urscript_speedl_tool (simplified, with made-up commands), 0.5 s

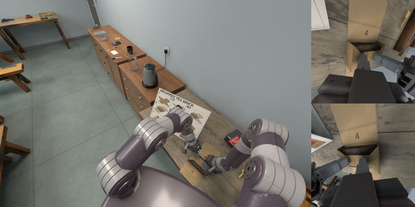R 315 870 247, -21 95 25, 62 32 -71, 0. L 275 871 299, 38 82 -43, 53 -57 -62, 0. Base. Camera 930, 0 75 67, 100 0 0

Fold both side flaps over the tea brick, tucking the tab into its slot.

right: speedl(in_tool([0.000, -0.001, 0.002, 0.00, 0.00, 0.00]), a=5)
right: rq_move(254)
left: speedl(in_tool([0.000, 0.000, 0.000, 0.00, 0.00, 0.00]), a=5)
left: rq_move(255)
set_base([0.000, 0.000, 0.000])
